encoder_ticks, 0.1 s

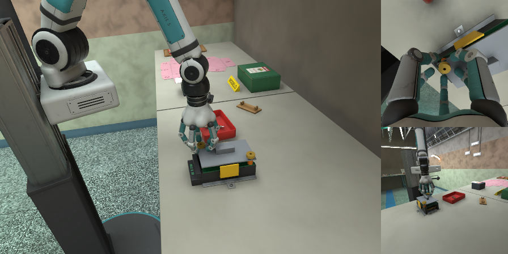R joints 40 29 130 0 21 68, 359 -252 90, 0 0 -100, -30 -95 0, 46, tips 0 -31 146, 30 -10 146, 18 25 146, -19 24 146, -30 -10 146. Torso joints 796. Base. Camera 63 -825 555, 36 77 -52, 88 -47 -9
2505,2377,3522,2046,2290,2817,46,0,-31,146,30,-10,146,18,25,146,-19,24,146,-30,-10,146,796,0,0,2048

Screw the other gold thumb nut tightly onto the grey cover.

2505,2377,3522,2046,2290,2817,49,0,-32,146,31,-10,147,19,27,147,-20,26,146,-31,-11,146,797,0,0,2048
